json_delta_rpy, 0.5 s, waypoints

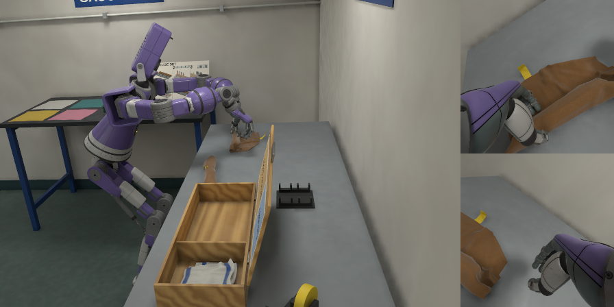R 622 -200 973, -14 6 -99, 99 9 -14, 20, tips 15 29 124, 21 64 125, 4 64 125, -12 65 121. L 573 58 891, -38 -8 -92, -92 -5 39, 41, tips 15 -19 125, 21 -75 125, 4 -75 126, -12 -76 122. Base. Camera 794 -2087 1628, -12 92 -37, 99 10 -6

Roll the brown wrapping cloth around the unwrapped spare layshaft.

{"right": {"position": {"x": 0.0, "y": 0.1, "z": -0.1}, "thumb": {"thumb_x": -0.1, "thumb_y": -0.4, "thumb_z": 0.0}, "index": {"index_x": 0.8, "index_y": 0.0, "index_z": 0.0}, "middle": {"middle_x": 0.5, "middle_y": 0.3, "middle_z": 0.7}, "ring": {"ring_x": -0.1, "ring_y": -0.5, "ring_z": 0.3}}, "left": {"position": {"x": 1.6, "y": -0.6, "z": 3.4}, "grip": 0.48, "thumb": {"thumb_x": 0.1, "thumb_y": 1.3, "thumb_z": 0.0}, "index": {"index_x": -0.1, "index_y": -2.5, "index_z": -0.1}, "middle": {"middle_x": 0.0, "middle_y": -3.0, "middle_z": -0.2}, "ring": {"ring_x": 0.0, "ring_y": -1.4, "ring_z": -0.1}}, "base": {"forward": 0.2, "left": 0.0, "turn_left": 0.0}}
